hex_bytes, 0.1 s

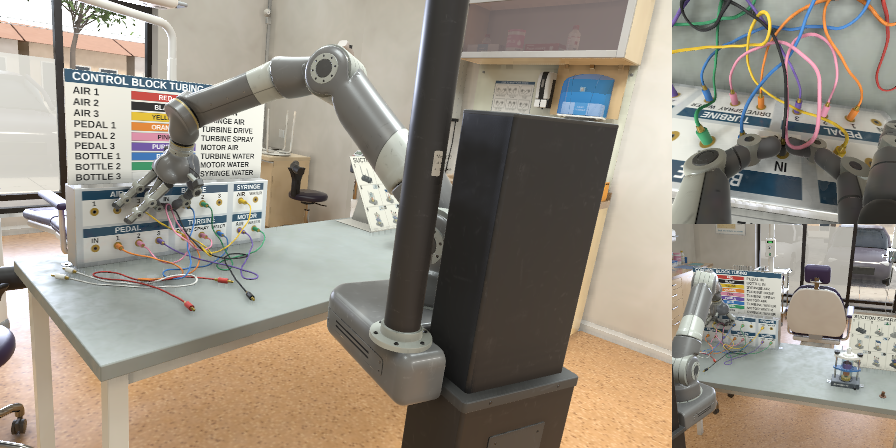R -414 302 1248, -24 92 32, -68 8 -73, 5, tips 0 -16 158, 30 125 157, 0 12 161, -30 128 154. Base. Camera 1283, 2 24 97, 100 -10 0

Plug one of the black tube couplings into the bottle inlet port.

800800800800800800E478007F380080080080080080D7F38007F3800800800800
